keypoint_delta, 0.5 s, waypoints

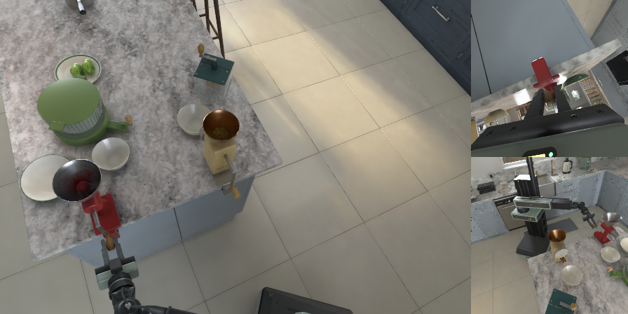R -306 1051 221, -43 39 81, -90 -18 -39, 25. Camera 1097, 8 88 46, 100 -9 0

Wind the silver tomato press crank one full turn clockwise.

R489497498442507470462480473
